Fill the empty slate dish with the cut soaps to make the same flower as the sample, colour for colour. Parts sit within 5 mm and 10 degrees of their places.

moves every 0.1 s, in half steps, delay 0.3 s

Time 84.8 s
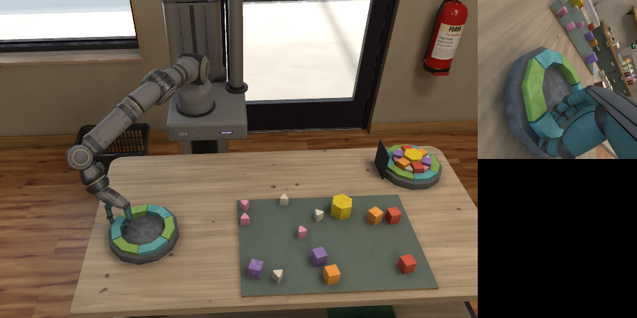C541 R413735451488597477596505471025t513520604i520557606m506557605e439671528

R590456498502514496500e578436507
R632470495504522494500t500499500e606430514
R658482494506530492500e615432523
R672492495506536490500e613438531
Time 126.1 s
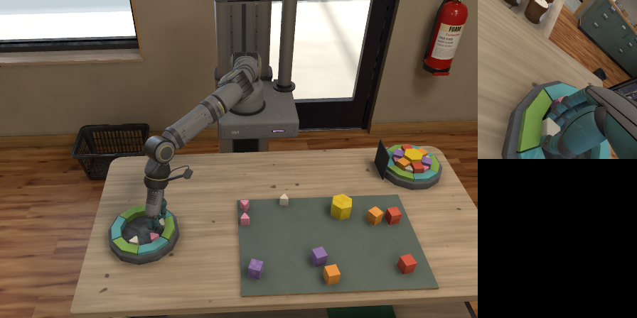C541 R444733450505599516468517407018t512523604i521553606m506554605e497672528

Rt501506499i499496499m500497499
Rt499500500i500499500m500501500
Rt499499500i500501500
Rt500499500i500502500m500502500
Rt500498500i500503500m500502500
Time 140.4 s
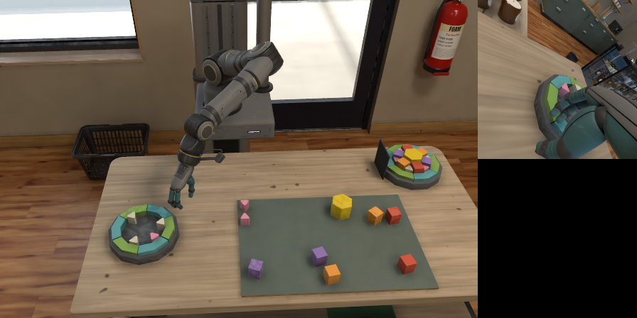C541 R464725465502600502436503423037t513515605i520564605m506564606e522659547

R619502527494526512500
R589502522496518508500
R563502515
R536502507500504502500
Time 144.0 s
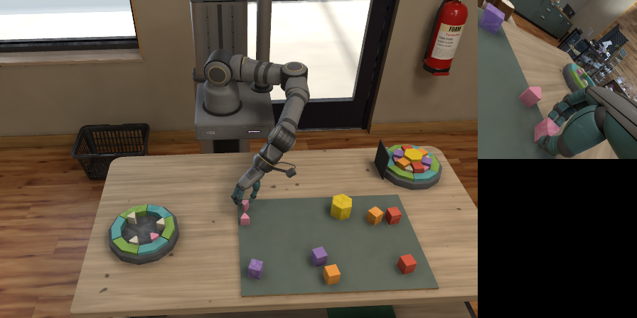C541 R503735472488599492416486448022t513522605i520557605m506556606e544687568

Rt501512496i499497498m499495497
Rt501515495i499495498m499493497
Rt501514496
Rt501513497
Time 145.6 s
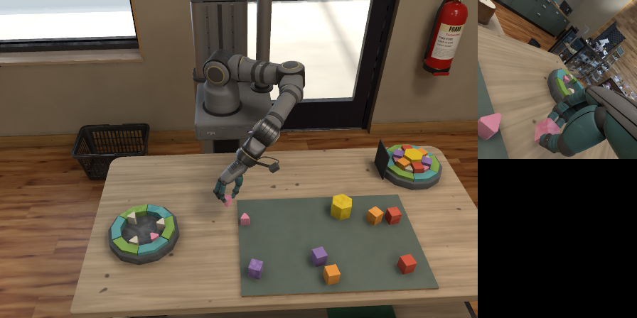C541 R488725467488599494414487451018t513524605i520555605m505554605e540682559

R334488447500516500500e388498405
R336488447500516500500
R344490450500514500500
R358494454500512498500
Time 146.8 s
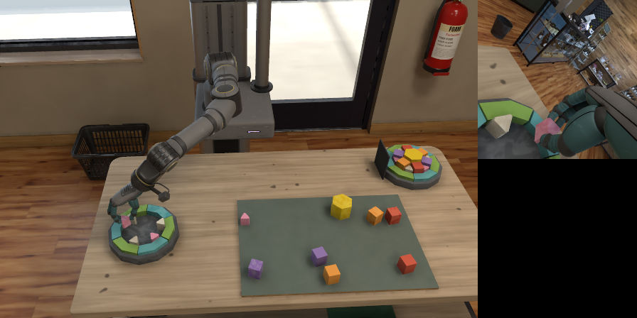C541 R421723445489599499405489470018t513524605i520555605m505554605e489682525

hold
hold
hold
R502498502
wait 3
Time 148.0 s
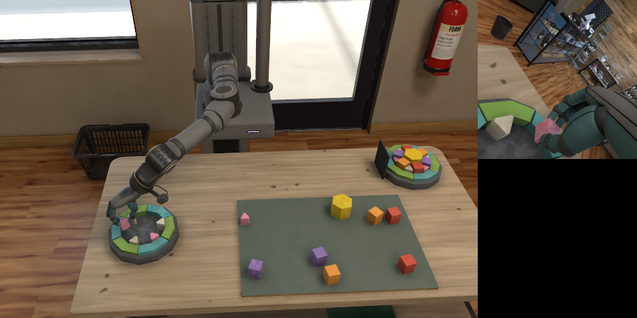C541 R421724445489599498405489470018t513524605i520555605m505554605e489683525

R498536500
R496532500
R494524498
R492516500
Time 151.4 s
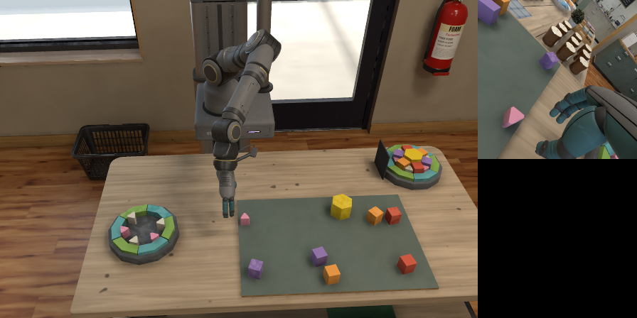C541 R494726458499600508497508400037t512515605i520563606m505564606e517651549

hold
hold
hold
hold
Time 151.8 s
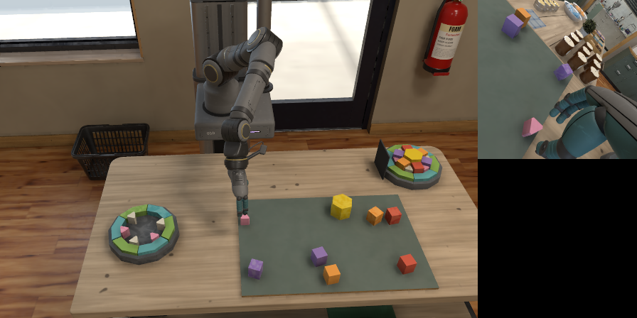C541 R501726459499600509504509401037t512515605i520563606m505564606e518650551

hold
R496500500
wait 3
R506510496500498500500
R512522492
R512536492
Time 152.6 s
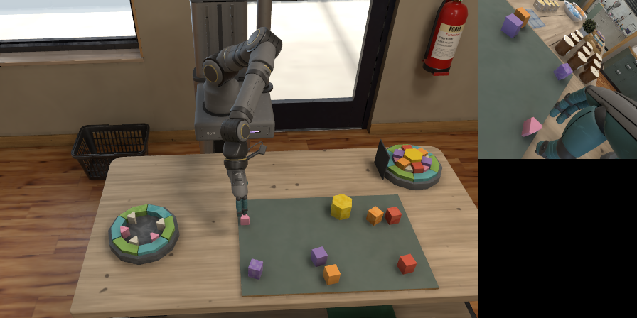C541 R501726459500600509504509401037t512515605i520563606m505564606e518650551

R508546494498498500500
R502544498e502516488
R500536500
R498522500
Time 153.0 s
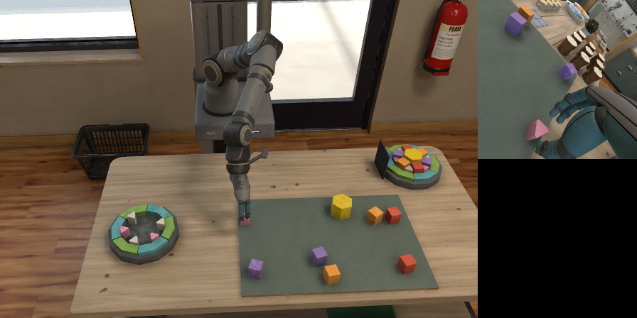C541 R502730458499600510504510401037t512515605i520563606m505564606e518651550

hold
R498502500
hold
hold
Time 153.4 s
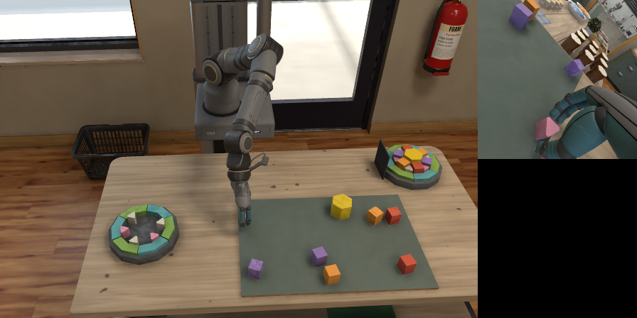C541 R503735458499600509505509401037t512515605i520563606m505564606e519654548

hold
Rt500504500i500496500m500497500
Rt500506500i500494500m500494500
R500498500t500506500
Rt500506500i500494500m500494500
Rt500505500i500494500m500494500
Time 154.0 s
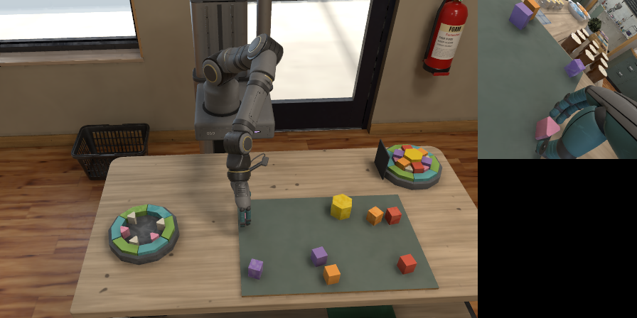C541 R503736458499600509505509401034t513516605i520562606m505563606e518654548

Rt500505500i500494500m500494500
Rt500500499m500494500
Rt500504499m500498499
Rt501509497i499496498m500498498
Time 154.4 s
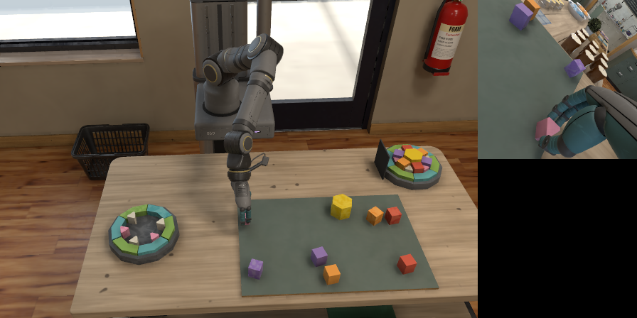C541 R503735458499600509505509401021t513522605i520555606m505556606e519654548

Rt501515496i499495498m500497497
Rm500495498
Ri499494498
Ri499493498m500494498
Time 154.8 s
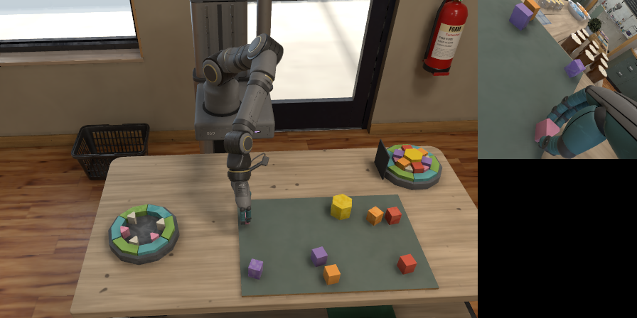C541 R503735458499600509505509401019t513522604i520553606m505554605e519654548

hold
Rt502512497
hold
hold
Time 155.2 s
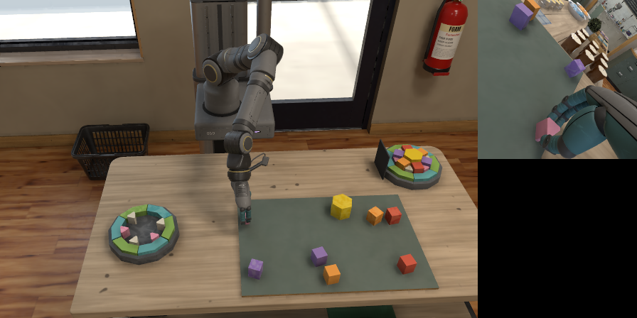C541 R503735458499600509505509401018t512523604i520554605m505554605e519654548

R496482500
R488466500500498500500
R458452500500490500500
R424454501500482500500
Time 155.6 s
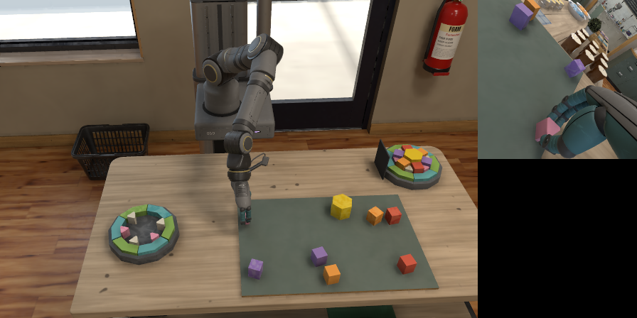C541 R503735458499600509505509401018t513523604i520554605m506554605e519654548

R386460501500472500500e429468477
R360468502498462500500e413478466
R344472502498452500500e402490458
R338476503496448498500e392504452
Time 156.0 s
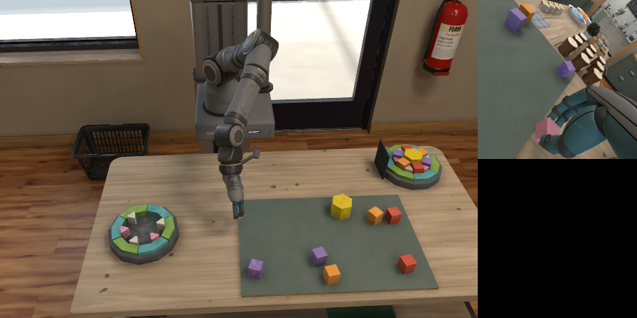C541 R495728458499600509511509401018t513523604i520554605m506554605e515650548

R338476503496446498500
R340480503496446498500
R350482504498452500500
R362488504498460500500
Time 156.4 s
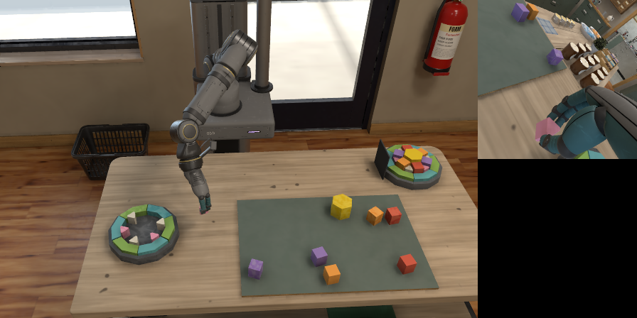C541 R470724458497600507537507407018t513523604i520554605m506554605e499647542

R382494503498470500500
R404504504498478500500
R434514503
R462522502500494500500
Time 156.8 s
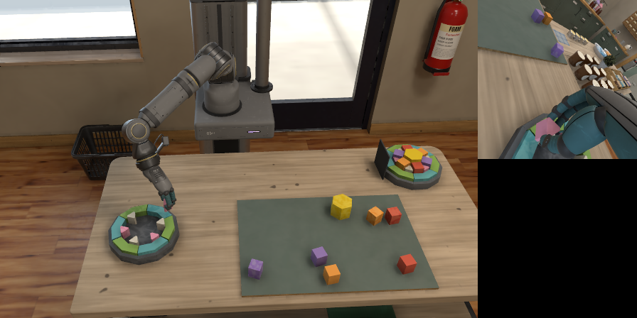C541 R443721459496600504562506422018t513523604i520554605m506554605e476656533

R484518499
R494512500
hold
R500500500
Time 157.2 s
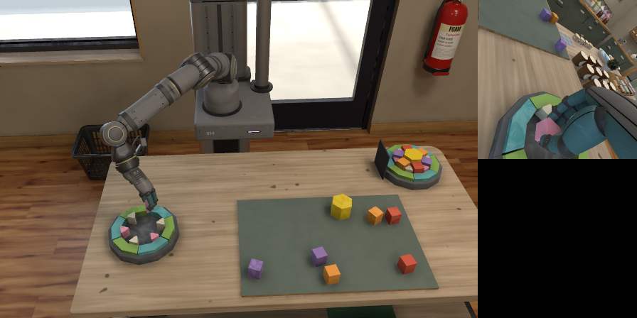C541 R434723459496600504567505426018t513523604i520554605m506554605e468660532

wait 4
R502498500
hold
hold
hold
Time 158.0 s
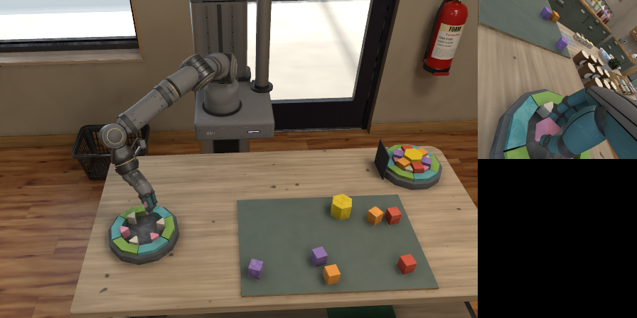C541 R434724459496600504567506426018t513523604i520554605m506554605e467661532

R500502500498498498500e502506496
R500506500498496500500
R502520498502496502500
R504536496508498508500
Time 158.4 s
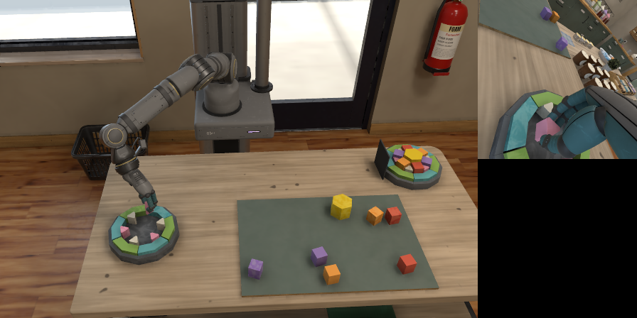C541 R434724459496600503567505426018t513523604i520554605m506554605e468661532

R504540496511498512500
R506534498513500515500
R506524500512500510500
R506514504510500508500
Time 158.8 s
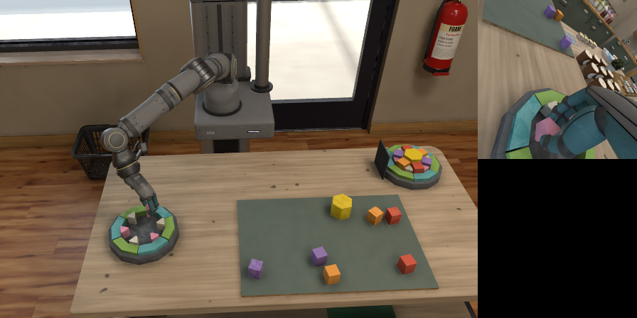C541 R435728459494600505568508427018t513523604i520554605m506554605e468663531

R504510504
R502506504
hold
hold
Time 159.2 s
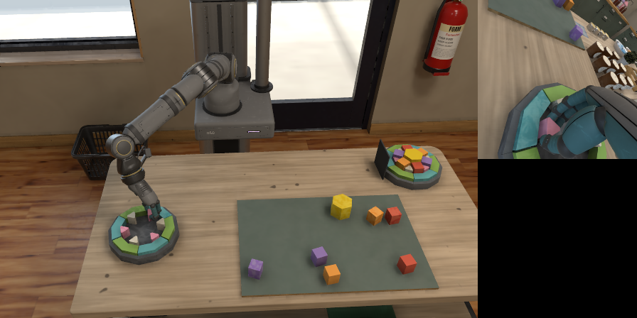C541 R435732459487598512567518428018t513523604i520554605m506554605e470666529

hold
Rt501509498i499495499m499496499
Rt500503500i500498500m500499500
Rt500499500i500501500m500501500
Rt500499500i500501500
Rt500498500i500502500m500502500
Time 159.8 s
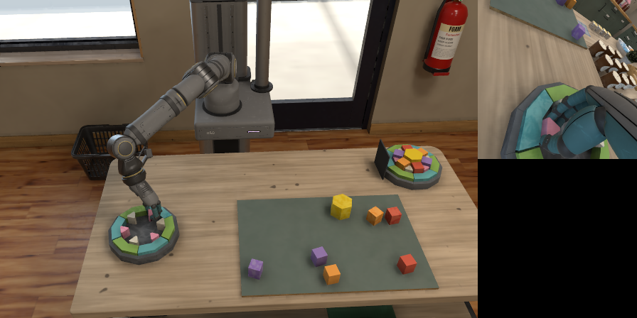C541 R435733459487598512567518428019t513523604i520554606m505554605e471666529

R500496500t500498500i500503500m500503500
R502480498t500494500i500507500m500506500
R508462492498502500500t500489500i500512500m500511500
R533452469492506502500t500491500
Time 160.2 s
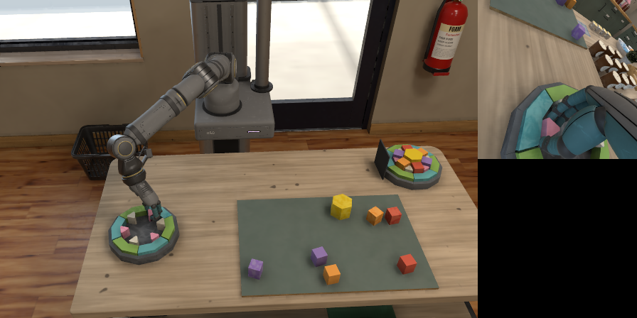C541 R435733459487598512567518428023t513521605i520556606m505556605e471666529

R562456443484512503500
R594468414474518507500
R614482395466526509500e582488501
R625492387459530512500e594496502
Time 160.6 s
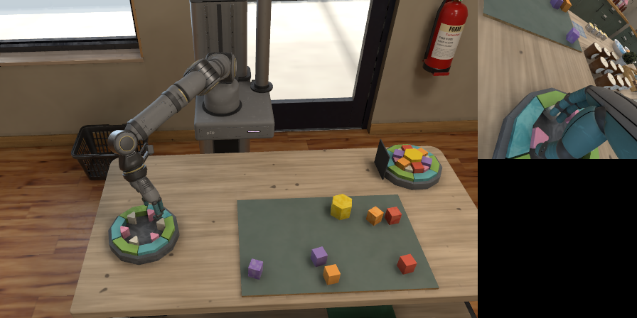C541 R438727457487599510566517427042t512512605i520567606m505566606e472664530

R627498385455532516500e596508502
R623500389457532516500e588524500
R614500395461528516500
R600498408469522515500
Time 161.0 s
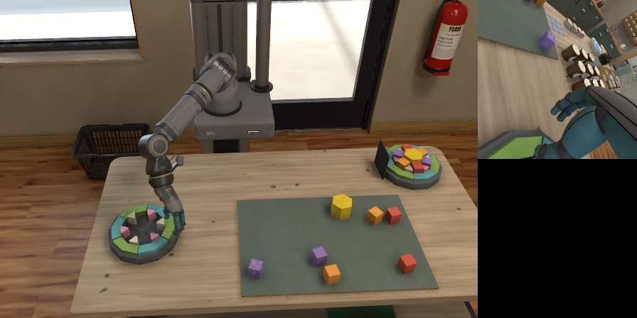C541 R457724439481598494554505416045t512511605i520568606m505568606e483662530

R585500423476516511500
R564500441484510507500
R546500458488506506500
R525500475
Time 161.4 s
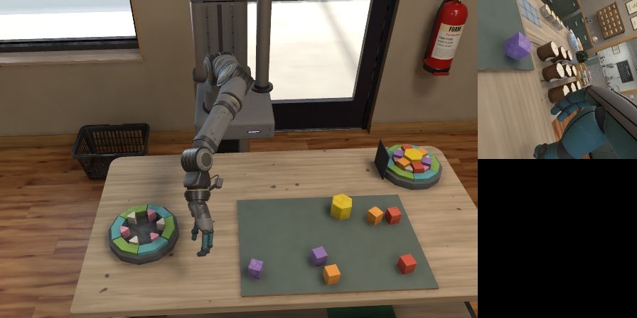C541 R475724422470593478540492409045t512511605i520568606m505568606e496668529

hold
hold
hold
hold
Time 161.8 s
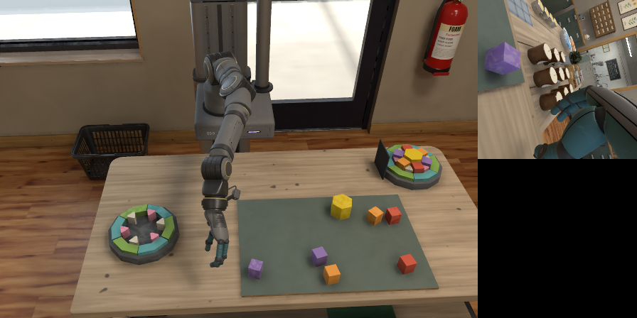C541 R482724415467590474537487408045t512511605i520568606m505568606e498676527

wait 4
B500502500
B500508500
B500517500
B500526500
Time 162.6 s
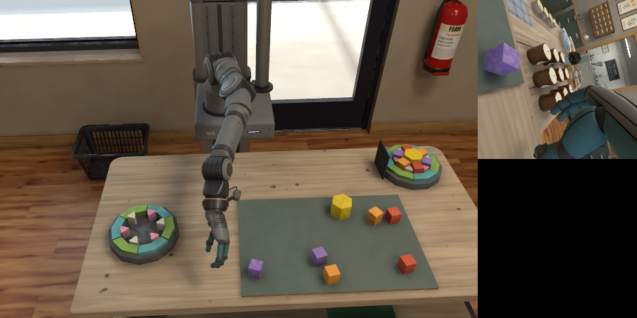C541 R482724414466590473537487408045t512511605i520568606m505568606e498676527

B500535500
B500543500
B500551500
B500558499
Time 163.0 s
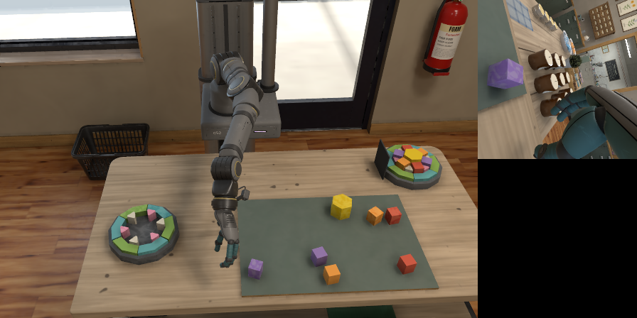C541 R490724415467590473537487408045t512511605i520568606m505568606e504676527

B500563499
B500567500
B500571500
B500574500
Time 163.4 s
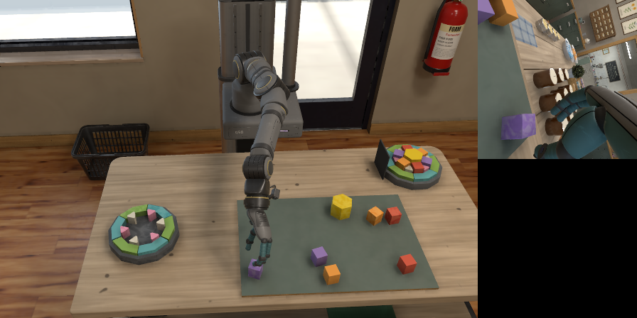C541 R511724416467590473537487408045t512511605i520568606m505568606e524676528

B500575500
B500574500
B500573499
B500571499
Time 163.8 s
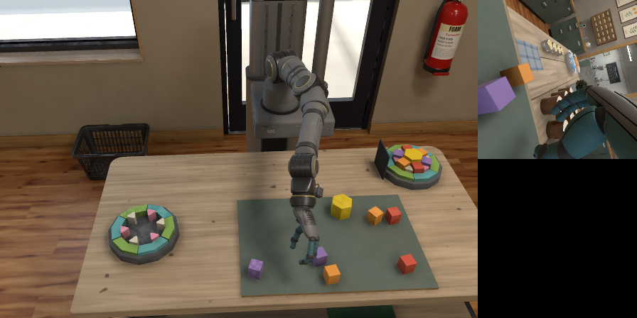C541 R545724417466590473537487408045t512511605i520568606m505568606e560676530

B500567500
B500562500
B500556500
B500549500
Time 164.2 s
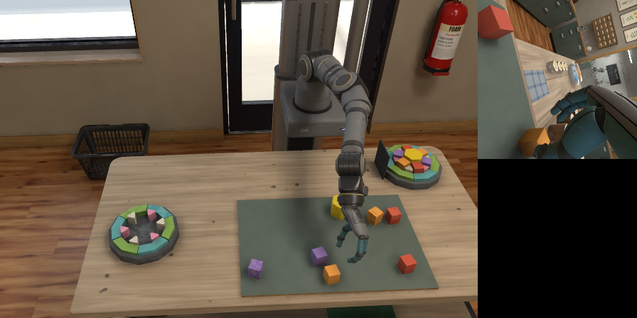C541 R570724418466590473537487408045t512511605i520568606m505568606e582676531

B500541500
B500533499
B500524499
B500515500
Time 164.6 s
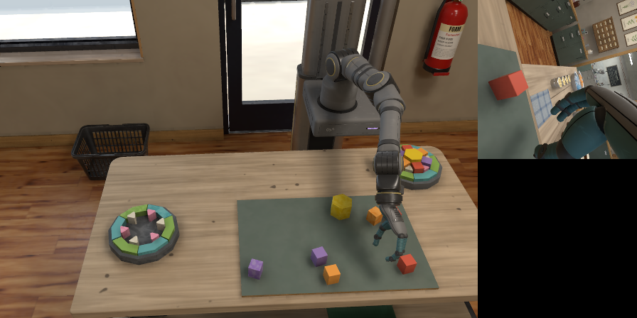C541 R592724419466590473537487408045t512511605i520568606m505568606e606676531

hold
hold
hold
hold
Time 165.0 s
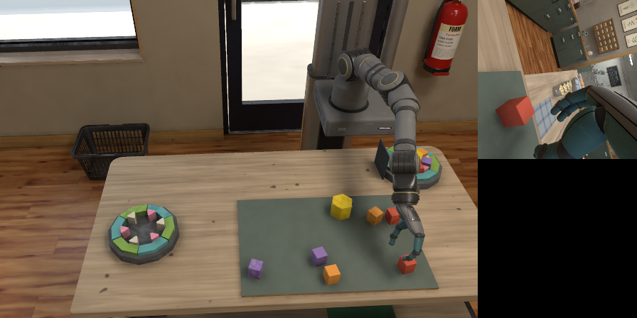C541 R601724419466590473537487408045t512511605i520568606m505568606e616676532

R502500500
R516504499500502500500
R532510497500504500500
R542528496500506500500
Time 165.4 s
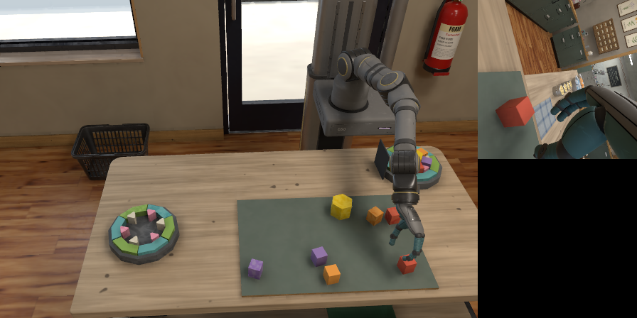C541 R601724419466590473537487408045t512511605i520568606m505568606e616676532

R536546495502508500500
R524554497
R510546498
R502528500
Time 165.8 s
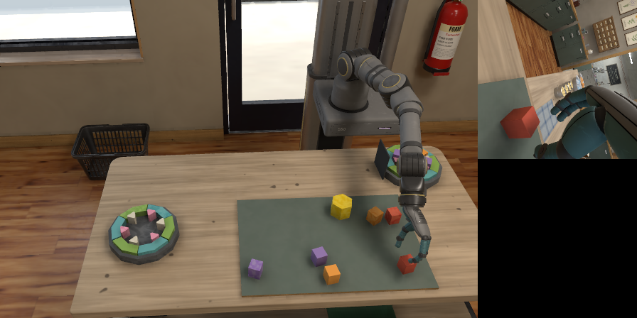C541 R606728419466590475534487407045t512511605i520568606m505568606e618680532

R500512500
hold
hold
hold
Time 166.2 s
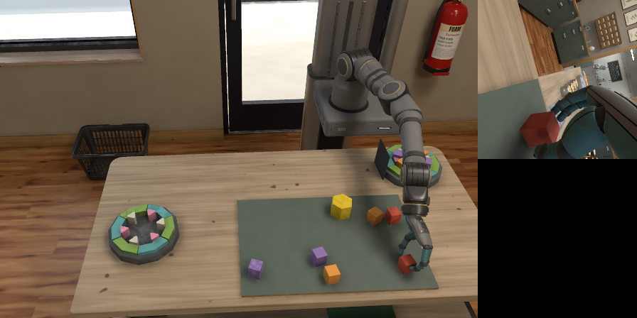C541 R608734418465591476533488406045t512511605i520568606m505568606e618684531

Rt500504500i500497500m500497500
Rt500506500i500494500m500495500
Rm500495500
Rt500505500i500494500m500494500
Rt500504500i500493500m500494500
Rt500504500i500493500m500494500
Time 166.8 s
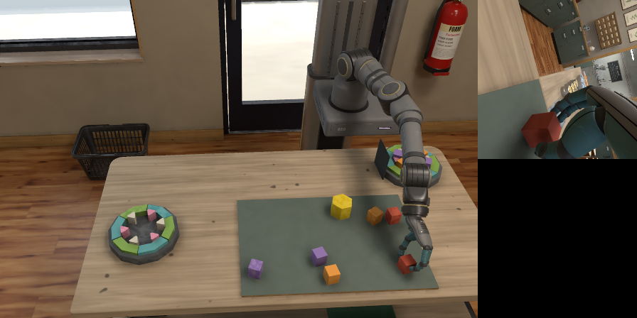C541 R608734418465591476533488406038t513514605i520564606m505564606e618684531

Rt500504500i500493500m500494500
R498500500t500503499i500497499m500499499
Rt501508498i499496498m500498498
Rt501513497i499495498m500496498
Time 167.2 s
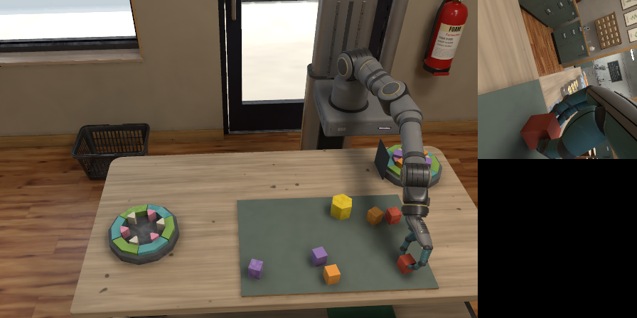C541 R608734418465591476533488406029t512517605i520558606m505558606e618684531

Rt502514497i499494498m500495498
hold
Ri499493498
hold
hold
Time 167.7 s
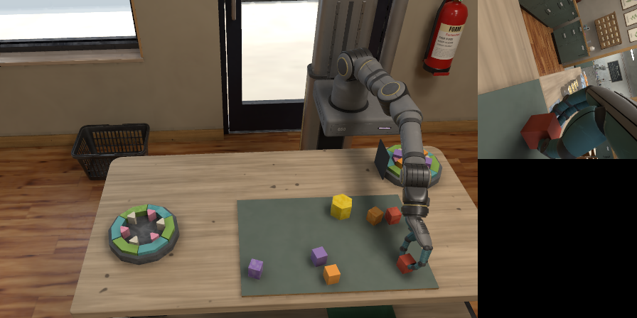C541 R608734418465591476533488406027t512518604i520557605m506558605e618685531

R500478500
R494456502
R470432511
R437426522
R397440538500502500500e501420518
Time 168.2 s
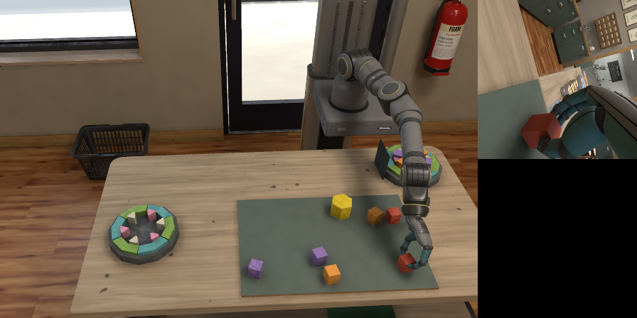C541 R608733418465591476533488406027t513518604i520557605m506558605e618684531

R364462549e481418519
R344482558e463426515
R336494560500502500500e446436512
R336500562500502502500e436450510
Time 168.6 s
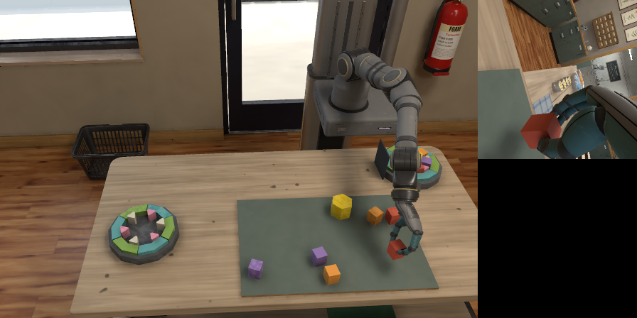C541 R597722422465590476533487406027t513518604i520557605m506558605e618674533

R334500562e428464505
R334500560500502502500
R334500560
R334500560502504500500
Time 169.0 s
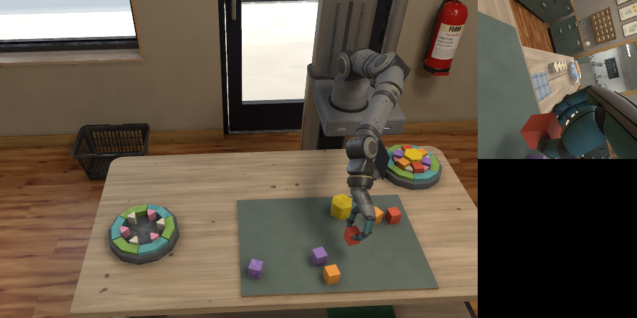C541 R566721433464590476532487406027t513518604i520557605m506558605e608661535

R336500560
R344500556
R356500553500502502500e418526505
R374500545e428530507
